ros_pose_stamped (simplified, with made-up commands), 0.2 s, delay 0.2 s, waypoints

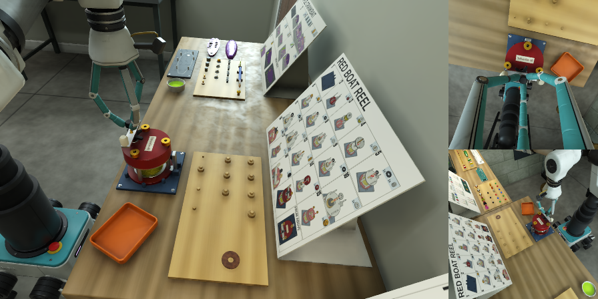R 438 -7 156, 0 0 -100, -31 -95 0, 15, tips 0 -14 199, 13 6 199, -11 7 199. Base. Camera 662 -470 530, -2 73 -68, 99 8 6
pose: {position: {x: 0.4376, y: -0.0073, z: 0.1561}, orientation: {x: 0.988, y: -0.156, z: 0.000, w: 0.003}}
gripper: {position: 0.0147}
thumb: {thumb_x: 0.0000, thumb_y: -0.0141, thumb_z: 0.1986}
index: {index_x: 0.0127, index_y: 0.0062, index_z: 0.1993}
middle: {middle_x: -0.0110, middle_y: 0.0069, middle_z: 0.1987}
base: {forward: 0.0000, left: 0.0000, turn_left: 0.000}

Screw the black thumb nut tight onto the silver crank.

pose: {position: {x: 0.4376, y: -0.0073, z: 0.1421}, orientation: {x: 0.987, y: -0.159, z: -0.001, w: 0.000}}
gripper: {position: 0.0000}
thumb: {thumb_x: 0.0000, thumb_y: -0.0079, thumb_z: 0.1966}
index: {index_x: 0.0028, index_y: -0.0002, index_z: 0.1959}
middle: {middle_x: -0.0019, middle_y: 0.0026, middle_z: 0.1958}
base: {forward: 0.0000, left: -0.0002, turn_left: 0.000}
